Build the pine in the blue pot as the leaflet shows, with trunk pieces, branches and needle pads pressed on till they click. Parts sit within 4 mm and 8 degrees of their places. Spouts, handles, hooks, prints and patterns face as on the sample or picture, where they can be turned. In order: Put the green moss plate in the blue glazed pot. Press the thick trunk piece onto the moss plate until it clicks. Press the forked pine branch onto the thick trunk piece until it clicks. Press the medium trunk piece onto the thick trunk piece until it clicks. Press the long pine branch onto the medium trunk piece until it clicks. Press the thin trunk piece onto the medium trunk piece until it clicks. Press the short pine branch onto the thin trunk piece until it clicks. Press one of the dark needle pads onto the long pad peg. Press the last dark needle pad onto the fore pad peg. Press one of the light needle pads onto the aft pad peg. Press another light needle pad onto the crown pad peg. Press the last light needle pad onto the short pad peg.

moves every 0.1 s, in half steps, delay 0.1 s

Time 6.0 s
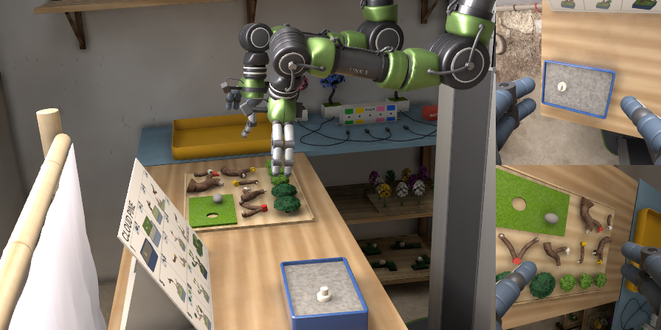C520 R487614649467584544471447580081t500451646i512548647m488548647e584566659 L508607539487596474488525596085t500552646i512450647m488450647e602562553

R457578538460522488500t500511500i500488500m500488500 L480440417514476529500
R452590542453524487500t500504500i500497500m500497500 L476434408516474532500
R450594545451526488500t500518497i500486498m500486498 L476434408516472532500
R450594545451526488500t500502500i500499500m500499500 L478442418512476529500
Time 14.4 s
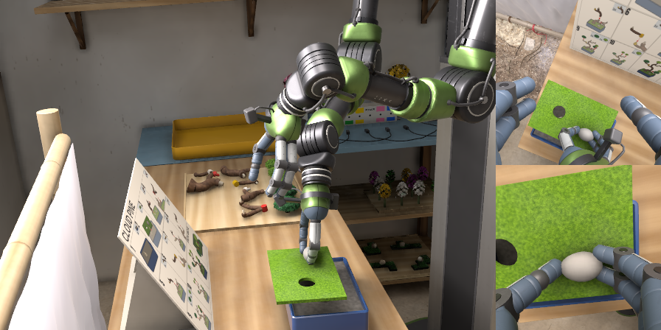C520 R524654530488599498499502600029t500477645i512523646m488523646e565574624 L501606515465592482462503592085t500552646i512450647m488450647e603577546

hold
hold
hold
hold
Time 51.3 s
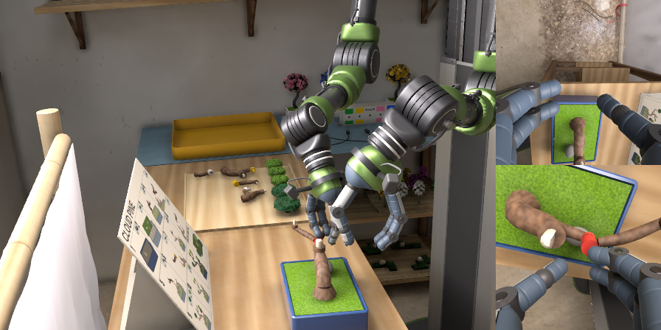C520 R533647537503600502461499592020t500481645i512517644m488518647e564574627 L541617474486598488401486497036t500527645i512475646m488474646e619580548

R508544514i500502504
R509542511
R508536508i500505507
R508524503i500507509
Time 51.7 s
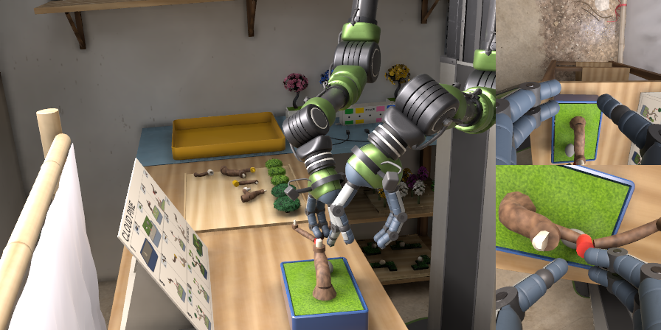C520 R533648538502600502462499592018t500481645i512514641m488517646e564574627 L541616475486598488401486497036t500527645i512475646m488474646e619580548

R504510500i500508510
R503494497i500509510m500502501
R503480497i500510509m500501500
R501472497i500510506
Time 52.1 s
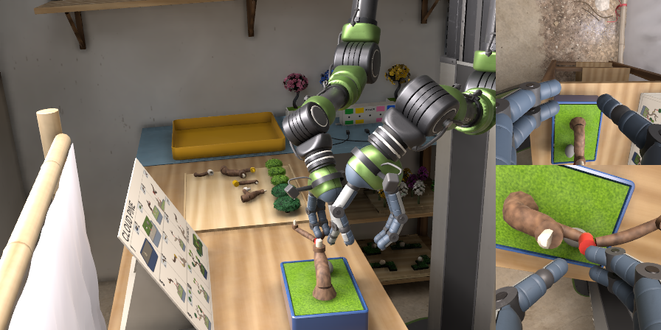C520 R533646537503600503461498592019t500481645i512516648m488518647e564574627 L541617474486598488401486496036t500527645i512475646m488474646e619580548

R501464502
R502468504i500501499
Ri500496496
Ri500495496
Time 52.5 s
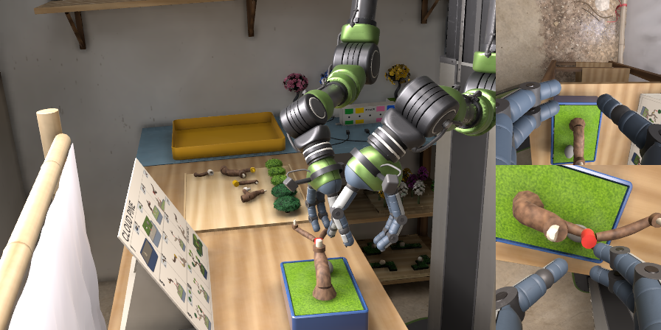C520 R533641537504600503461499592022t500481645i512522650m488518647e564575627 L541617474486598488401486496036t500527645i512475646m488474646e619580548

R501498502i500496497
hold
hold
hold
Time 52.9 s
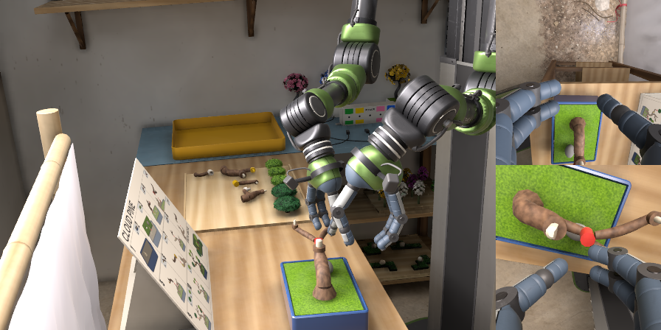C520 R533641537504600503461499592020t500481645i512518647m488518647e564575627 L541617474486598488401486496036t500527645i512475646m488474646e619580548

R493488514500500504500
R484478529499498509500
R465474552498494516500
R450478573497492523500t500496500i500504500m500504500
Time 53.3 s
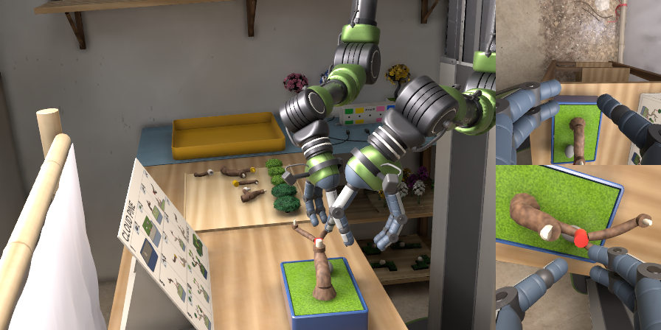C520 R529638542498600502459497591021t500481645i512518647m488518647e565576630 L541617474486598488401486497036t500527645i512475646m488474646e619580548

R435488597498488531500t500491500i500509500m500509500
R424496612498486538500
R418502619502484540500t500494500
R415506618503484542500
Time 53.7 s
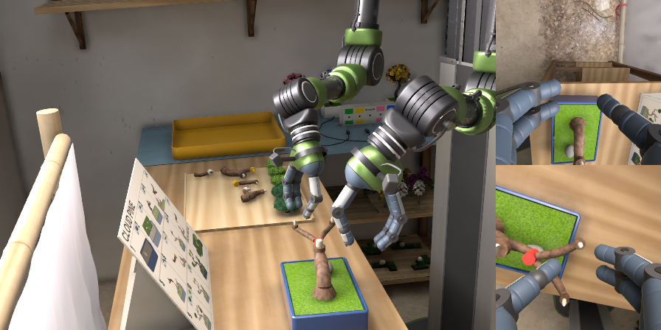C520 R517637558480598500454490588037t500473646i512526647m488526647e571580644 L541617474486598488401486497036t500527645i512475646m488474646e619580548

R413508619506482545500
R413510617509480546500
R413512617512476549500
R413516617517474549500
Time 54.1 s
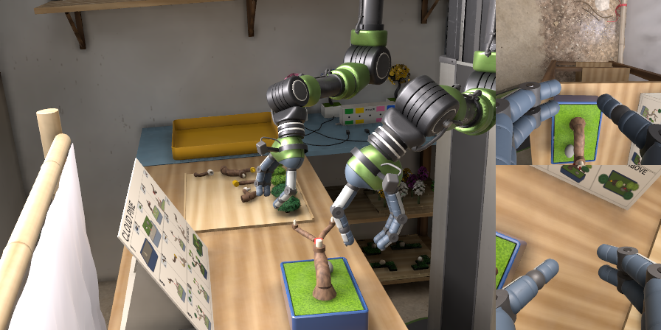C520 R501638578455589500449474582039t500472646i512527647m488527647e577581654 L541617474486598488401486497036t500527645i512475646m488474646e619580548

R414518616521472550500
R414520616526470552500
R415524618533466551500
R418528619539462551500
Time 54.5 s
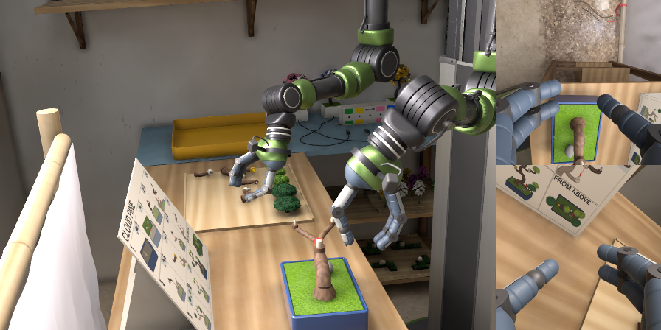C520 R483642600428569500447444564039t500472646i512527647m488527647e584581660 L541617474486598488401486497036t500527645i512475646m488474646e619580548

R421530622549458549500
R427534624556454546500
R434536627563448541500
R445540632569446534500
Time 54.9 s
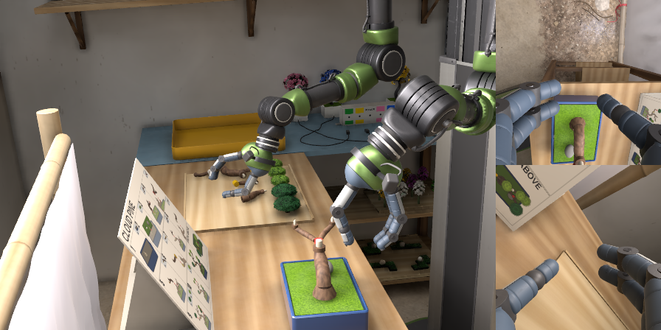C520 R470647621412548496453416526039t500472646i512527647m488527647e587581661 L541617474486598488401486497036t500527645i512475646m488474646e619580548

R458540637574444525500
R472540640578442515500
R486538643578444506500
R498536644576446496500
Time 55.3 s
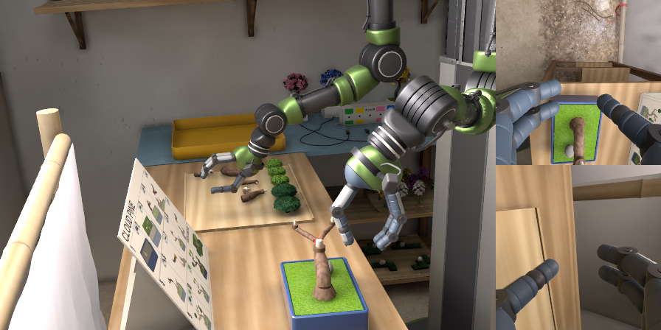C520 R466653642411543487460411478039t500472646i512527647m488527647e587581659 L541617474486598488401486497036t500527645i512475646m488474646e619580548

R509532646571450489500
R518528646565452484500
R527524647558456478500
R533522645554460473500
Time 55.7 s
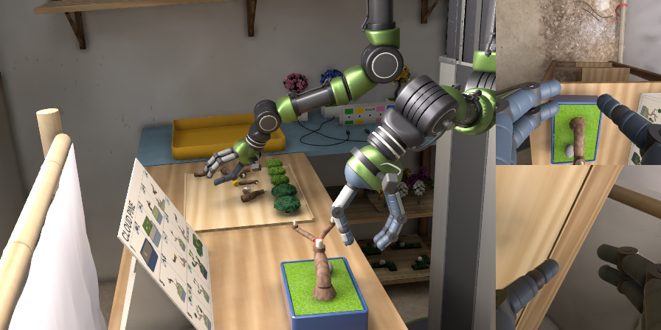C520 R468659666420556480468431435039t500472646i512527647m488527647e586581657 L541617474486598488401486497036t500527645i512475646m488474646e619580548

R537518645548464471500
R539516644544468471500
R541514643540470470500
R545512642537472469500
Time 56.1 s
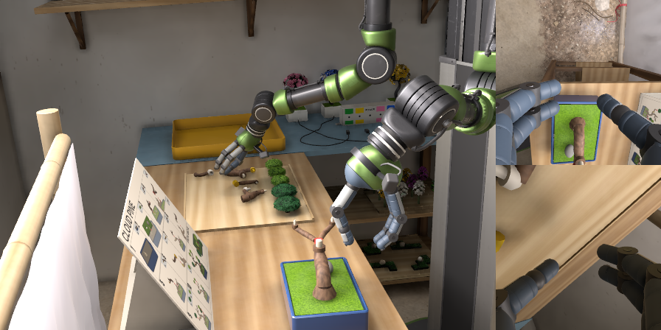C520 R475662690435574482474456414039t500472646i512527647m488527647e582581657 L541617474486598488401486497036t500527645i512475646m488474646e619580548

R543510638532474469500
R543508634528476469500
R538506616523480473500
R531504593519484477500
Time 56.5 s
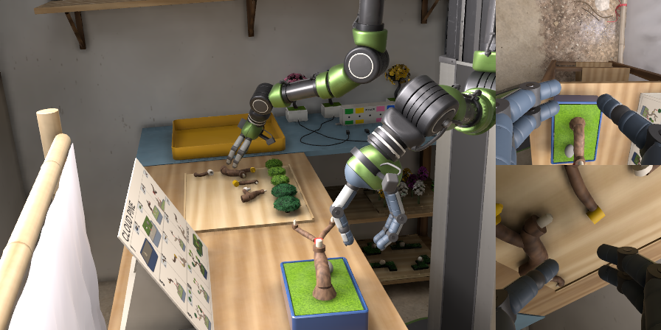C520 R483664713452587487482476405039t500472646i512527647m488527647e575581661 L541617474486598488401486497036t500527645i512475646m488474646e619580548

R520500559
R510500528506496493500
hold
hold
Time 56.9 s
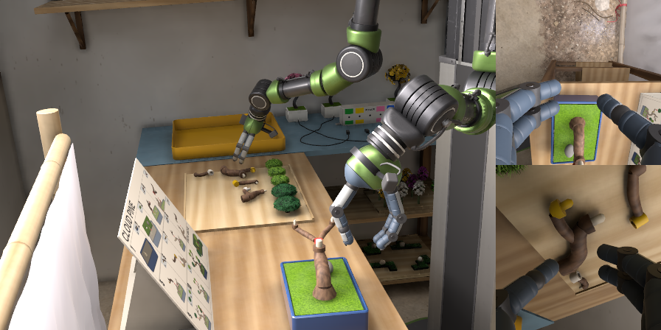C520 R485665721458590489485482403039t500472646i512527647m488527647e573581663 L541617474486598488401486497036t500527645i512475646m488474646e619580548

hold
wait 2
R501498497
hold
R501498497
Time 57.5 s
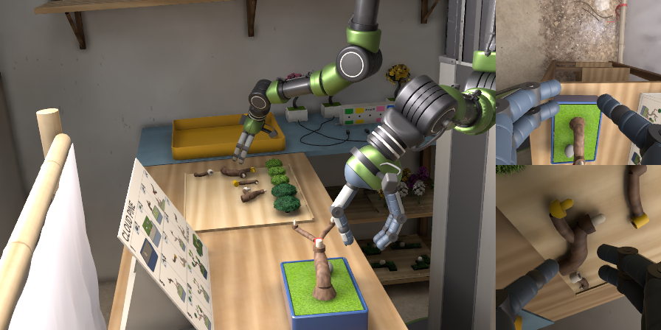C520 R485665720458590490485482403039t500472646i512527647m488527647e573581663 L541617474486598488401486497036t500527645i512475646m488474646e619580548

hold
hold
R497510499
R490522498
R486536497
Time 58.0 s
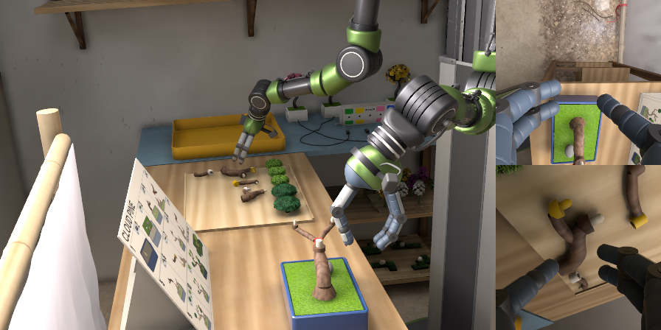C520 R484666720458590490485482403039t500472646i512527647m488527647e572581664 L541617474486598488401486497036t500527645i512475646m488474646e619580548

R483540496
R483540496
R485536495t500504500i500495500m500496500
R488528497t500505500i500494500m500495500
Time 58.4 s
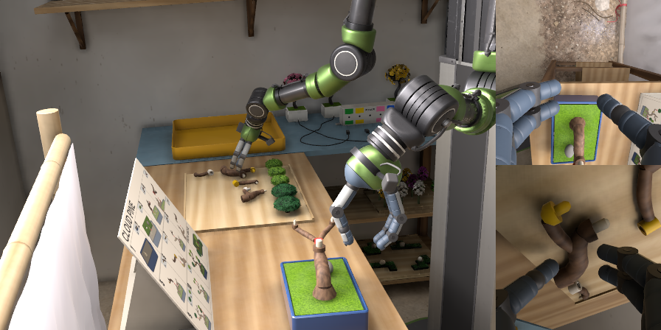C520 R482672719458590490485482403039t500472646i512527647m488527647e567580667 L541617474486598488401486497036t500527645i512475646m488474646e619580548

R492522497t500505500i500494500m500495500
R496512500t500505500i500494500m500495500
Rt500505500i500494500m500495500
R502504499499500498500t500505500i500494499m500495500
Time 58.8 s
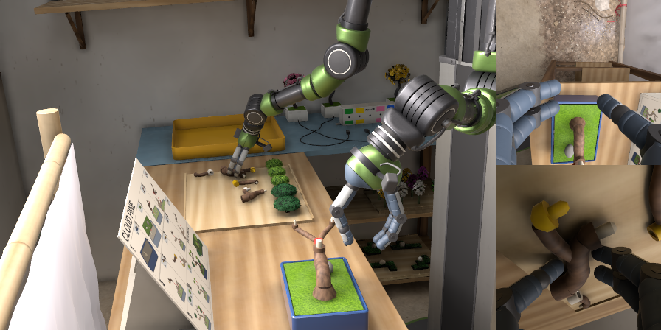C520 R480676719458590490485482403026t500478645i512520647m488521647e564579668 L541617474486598488401486497036t500527645i512475646m488474646e619580548

Rt500505500i500494499m500495500
Rt500499500i500499499m500495500
Rt500499500m500495500
Rt500505499i500495499m500496499
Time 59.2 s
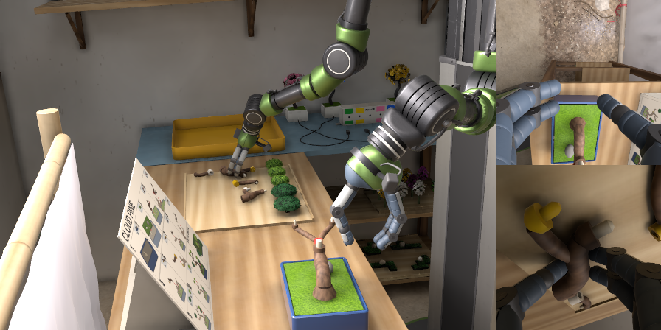C520 R480676719458590490485482403020t500480645i512517647m488517647e564579668 L541617474486598488401486497036t500527645i512475646m488474646e619580548

R502500499t500517493i500486495m500488495
R502494499t500528487i500478491m500481491
R502482499t500530484i500476489m500478489
R502460499t500524489i500480491m500482492
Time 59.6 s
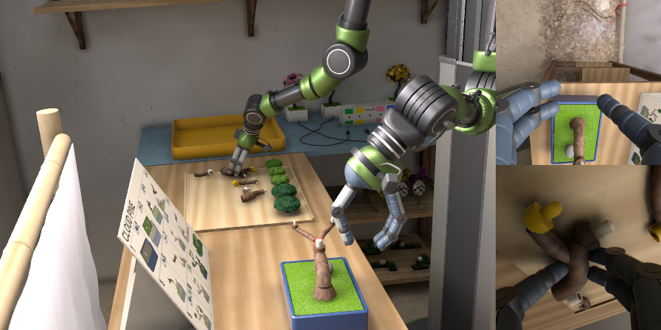C520 R480675719458590490485482403015t500483644i512515646m488515646e564579668 L541617474487598488401486497036t500527645i512475646m488474646e619580548

R503444501t500520492i500483493m500485494
R503434501
R503436501t500520491
R502454499t500521490i500481492m500483493
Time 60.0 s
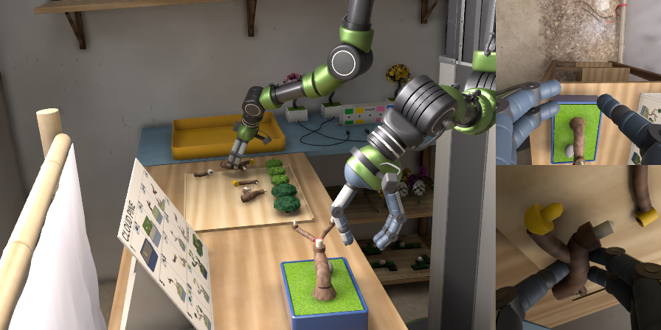C520 R480667719458590490485482403015t500483645i512515646m488515646e569580665 L541617474486598488401486497036t500527645i512475646m488474646e619580548

Rt500524488i500479491m500481492
Rt500527486i500477489m500479490
Rt500528485i500476488m500478489
hold
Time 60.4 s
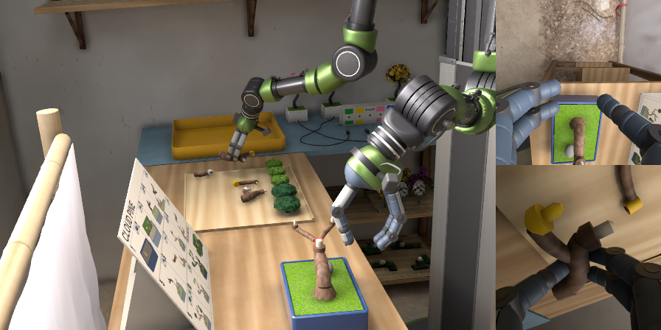C520 R480663719458590490485482403015t500483644i512515646m488515646e570580665 L541617474487598488401486497036t500527645i512475646m488474646e619580548

R503498497498498501500 L502498504500502500500t500501500i500498500m500499500
R509492475491494499500 L495502528492516497500
R514486446481488497500 L485506558484534492500
R522478413470482495500 L477512594474556485500
R525472390461476495500t500525487i500478490m500480490 L470512619466572482500
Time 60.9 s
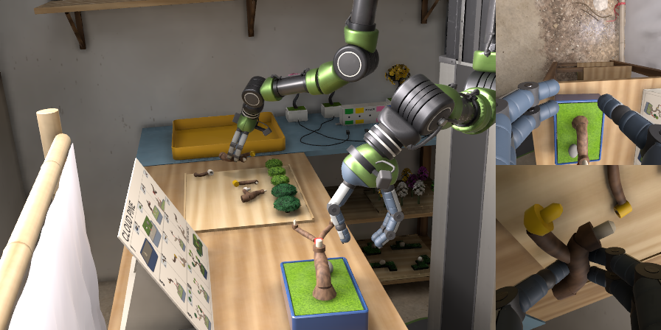C520 R481661713460590482488476404015t500483644i512515646m488515646e572581663 L539617480488598484401489509038t500528645i512473646m488473647e621581551

R527468374454472493500t500521491i500482493m500483493 L466514636461584480500
R529468364451470492500t500523489i500479491m500481492 L462516642460590482500
R530466359449470491500t500526486i500477489m500479490 L461518644459594485500
R531466357449470491500t500527485i500476488m500478489 L461518644462596488500
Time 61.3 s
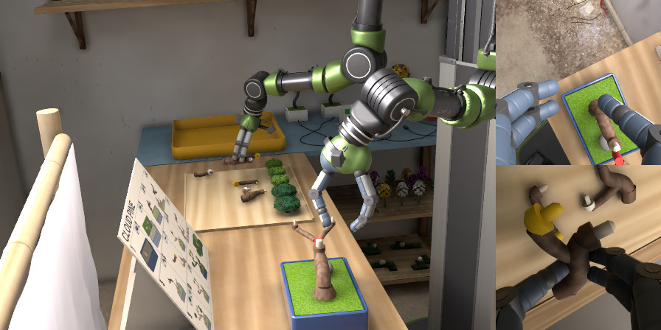C520 R486656691469583454501452412015t500483644i512515646m488515646e577581660 L533620502487594467417508555038t500528645i512473646m488473647e627581558

R529466358449470493500 L463518644463596490500
R531466357449470493500t500527486 L463516644465598493500
R531468357449468493500i500476489 L463518644465598495500
R532468359449468491500 L462516642468600496500
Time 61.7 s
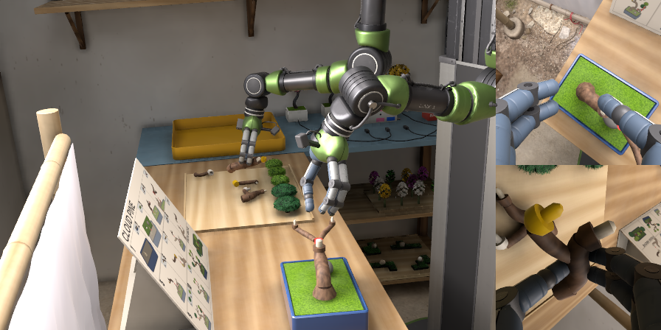C520 R491651666482567428512429431015t500484644i512515646m488515646e579581658 L525623527471586458460529587038t500528645i512473646m488473647e631581559

R531468361449470491500 L461516640471600497500
R528470366451472492500 L461516640473600498500
R524474381458476494500 L461518638474600500500
R521478405465480495500 L461518638476600499500
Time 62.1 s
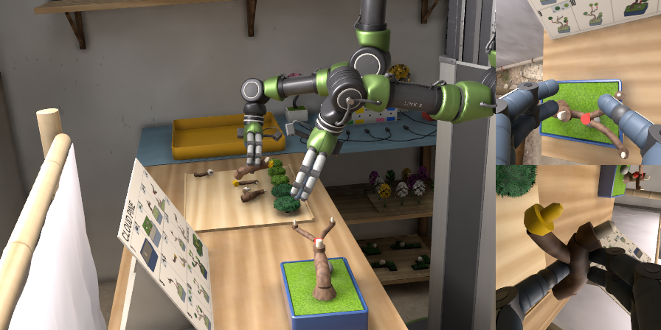C520 R497644640501541409519411460015t500484644i512515646m488515646e579581659 L517626554447578468521548585038t500528645i512473646m488473647e629581558

R514486440477488497500 L458516637478600500500
R507492471488494498500 L458516637480600500500
Rt500525488i500477490m500479491 L458516637483600501500
Rt500519492i500482492m500484493 L458516637485600500500
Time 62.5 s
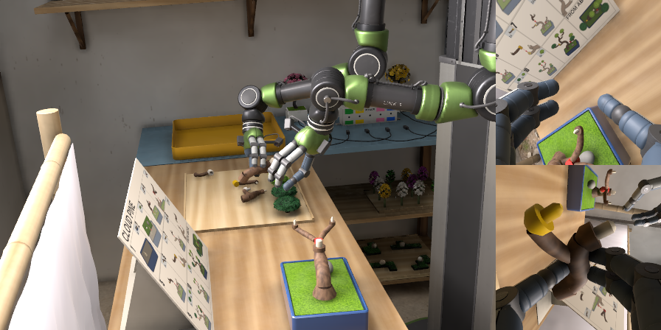C520 R499642632507532406519407469015t500484644i512515646m488515646e578581659 L510629576436576490559557557038t500528645i512473646m488473647e620581559

L458516637487600499500
Ri500482493 L455516636487600499500
L456514633488596498500
L459514628490592498500
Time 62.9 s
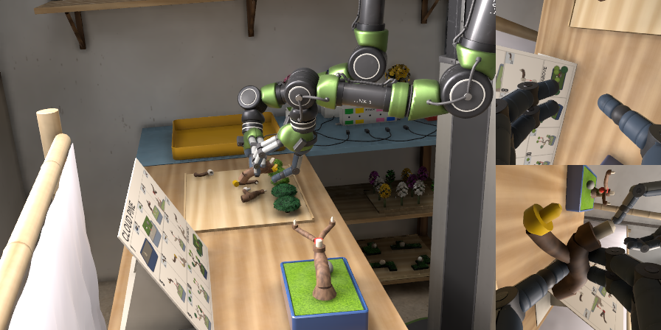C520 R499642632507532406519407469015t500483644i512515646m488515646e578581659 L501632603441577525580560503038t500528645i512473646m488473647e603578565

L465512612492580497500
L471510590495564498500
L484504555497540499500
hold
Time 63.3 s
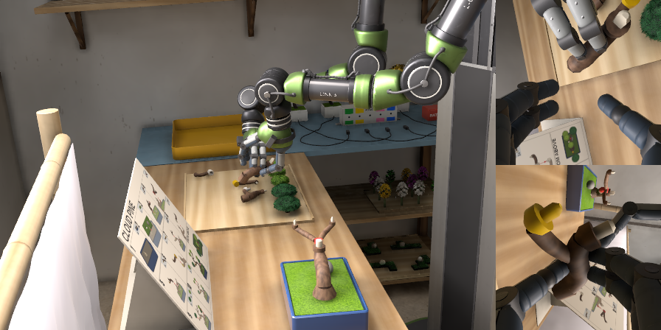C520 R498643632507532406519407469015t500483644i512515646m488515646e578581659 L496635619455579542576558471038t500528645i512473646m488473647e588571572

L502498506
hold
hold
hold
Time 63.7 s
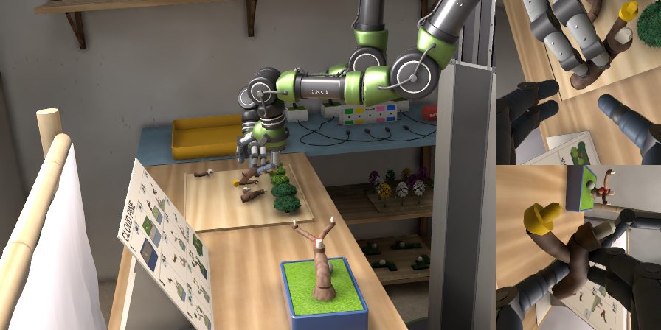C520 R499642632507532406519407469015t500483644i512515646m488515646e578581659 L496634621458579544574558467038t500528645i512473646m488473647e587571573

hold
L501498497
hold
hold
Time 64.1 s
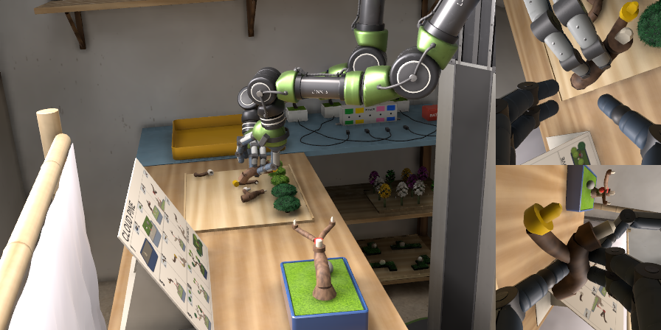C520 R498643632507532406519407470015t500483644i512515646m488515646e578581659 L495634621457579544574558467038t500528645i512473646m488473647e587571573

hold
hold
L498510505
L494520511
L491532519498502501500
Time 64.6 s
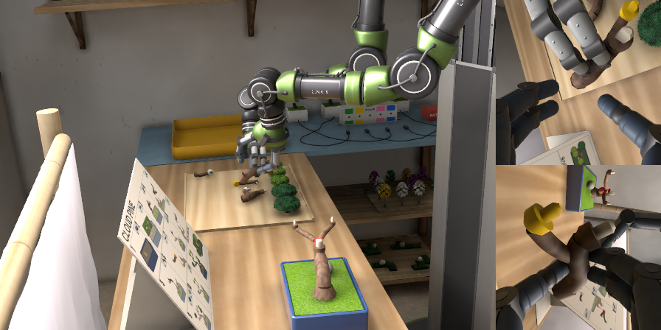C520 R499642632507532406519407469015t500483644i512515646m488515646e578581659 L495635621457579544574558467038t500528645i512473646m488473647e586570573

L490536522
L487536521
L488532518t500496500i500504500m500504500
L491524515t500495500m500505500
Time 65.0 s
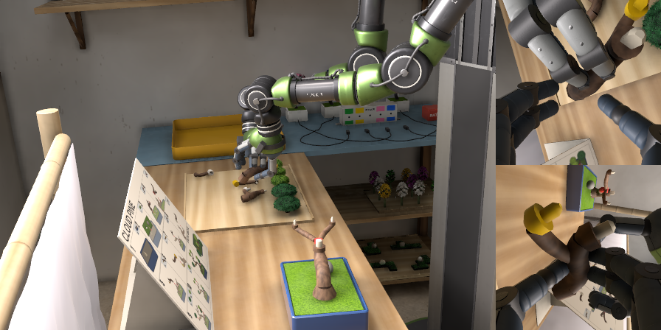C520 R498643632507532406519407469015t500483644i512515646m488515646e578581659 L492642625458579544574558466037t500528645i512473646m488474646e581567576

L494518511i500504500
L496510506t500495500i500504500m500505500
Lt500495500i500504500m500505500
L502500499t500495500i500504500m500505500
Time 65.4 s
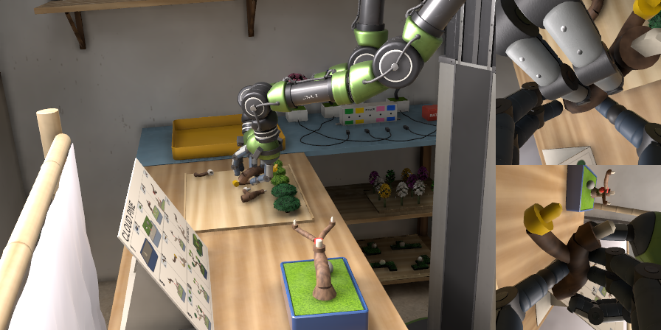C520 R499643632507532406519407469015t500483644i512515646m488515646e578581659 L491645627458579544574558466027t500522645i512478646m488479647e578565578

Lt500495500i500504500m500505500
Lt500495500i500504500m500505500
Lt500501500i500504500m500500499
Lt500501500i500501501
Lt500484493i500511496m500513495
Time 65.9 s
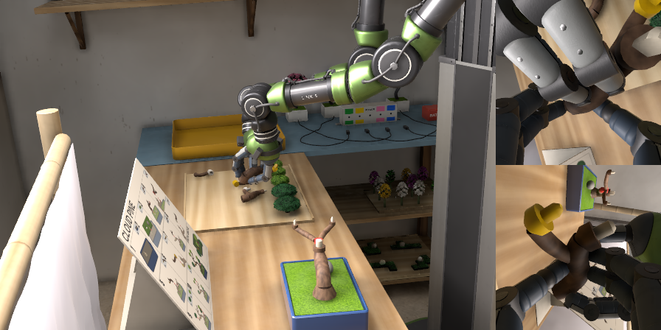C520 R499643632507532406519407469015t500483644i512515646m488515646e578581659 L491645627458579544574558466020t500519646i512482647m488481646e579565577

Lt500470484i500521490m500524490
Lt500470484i500522490m500525490
Lt500471484i500522490m500526489
Rt500520491i500480491m500483492 Lt500468481i500525488m500529487
Rt500519492i500482492m500484493 Lt500465478i500527486m500531485
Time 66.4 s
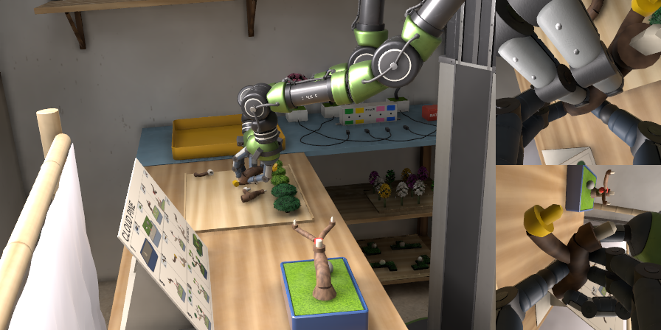C520 R499642632507532406519407470015t500483644i512515646m488515646e578581659 L491645627457579544574558466014t500515644i512485646m488483646e579565578

Rt500520491i500480491m500483492 Lt500464476i500528485m500532483
Rt500523489i500478490m500481491
Rt500526487i500476489m500478490 Lt500464477
Rt500527486i500475488m500477489 L504494498
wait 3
R502502499t500514494i500487495m500488495
Rt500500501i500499500m500499500
Rt500498500i500501500m500501500
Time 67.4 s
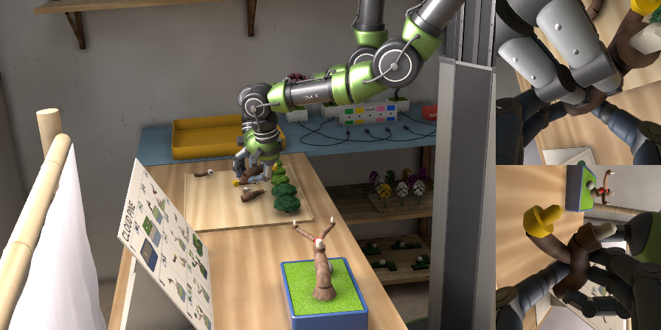C520 R498642632507532406519407470016t500483644i512516646m488516646e577581659 L491645627457579544574558466014t500515644i512485646m488483646e579565577

R502502499t500497500i500502500m500502500
Rt500496499i500502499m500503499 L502496499500500500500
Rt500494500i500505499m500505499 L502496499
R502496506t500495501i500505500m500506500
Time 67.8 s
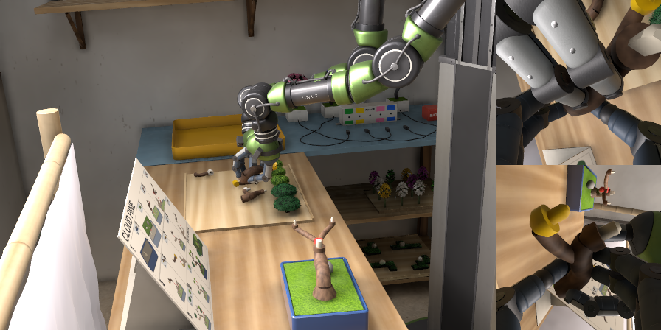C520 R498643632507532406519407470025t500479644i512521646m488521646e577581659 L491645627457579543574558466014t500515644i512485645m488483646e579565577

R503492516i500505500m500506500
R500486530t500498501m500503501 Lt500469482i500524488m500530486
R497482545m500500501 L504498494499502498500t500474487i500520491m500526489
R491476560i500499500m500499500 L511494474493518499500t500475487m500525489
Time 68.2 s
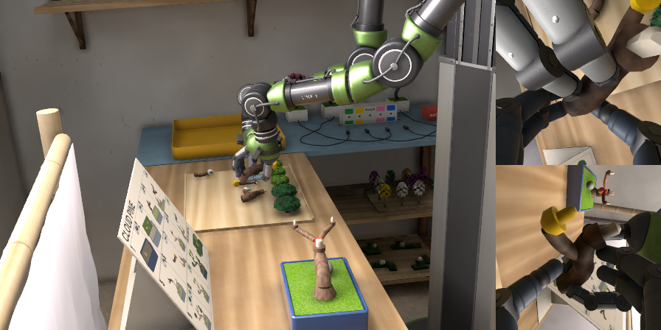C520 R498641638507532406519407470033t500475645i512526647m488525647e576581659 L491645627458580544574558465014t500515644i512485646m488483646e579565577

R483472572t500499500 L516490450486536497500
R471470580 L524484418479560496500
R462470581i500499500 L530478396474576494500t500473486i500521491m500527488
R459470574 L536474379471586493500t500469483i500524489m500530486
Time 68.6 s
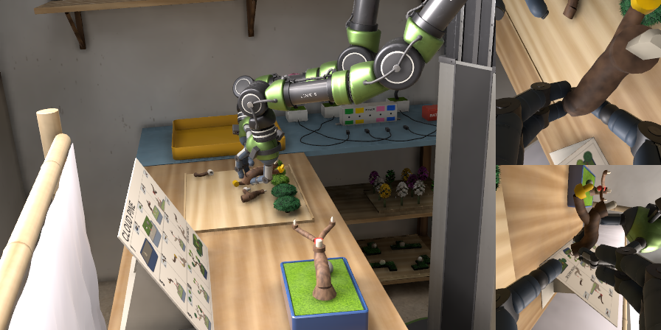C520 R492636652507532406519407470033t500475645i512525647m488524646e570580663 L495642613476586545557550435014t500515644i512485646m488483646e579566574

R465474560 L540472373469588494500t500466479i500527486m500532483
R477482538 L541472370467590494500t500465478i500528485m500534482
L543472369467588494500
R500496504 L544474368466588492500
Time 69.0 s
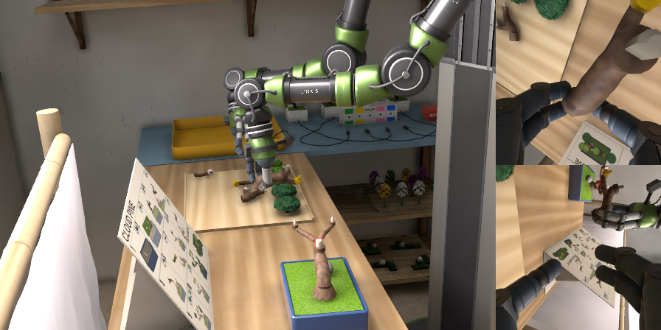C520 R488633658507532406519407470033t500475645i512525647m488524646e563579667 L502638591500594535516534407014t500515644i512485645m488483646e582569569

L545476370466586492500
L545480370467586494500
L547484369469586494500
L547488369469586494500
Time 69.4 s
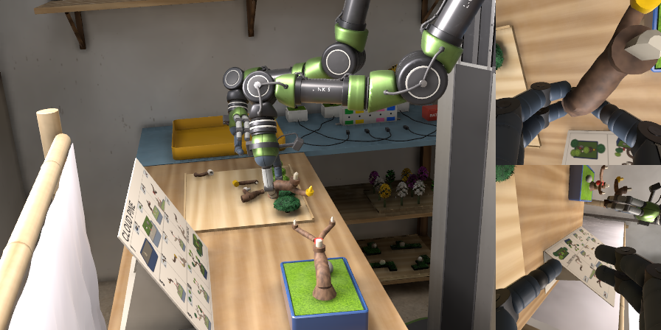C520 R488633658507532406519407470033t500475645i512525647m488524646e563579667 L509635571515598516474519405014t500515644i512485645m488483646e590573564

L550492371469586494500
L549498375469586494500
L549504379470582495500
L544506394472572496500
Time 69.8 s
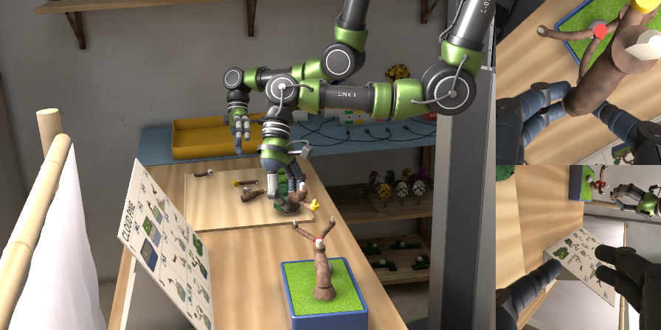C520 R488633658507532406519407470033t500475645i512525647m488524646e563579667 L517634549520597489431506428014t500515644i512485645m488483646e604578560

L538508415477558497500
L523504447486536497500
L511502476493518499500t500467481i500526487m500533482
Lt500472485i500522490m500529485
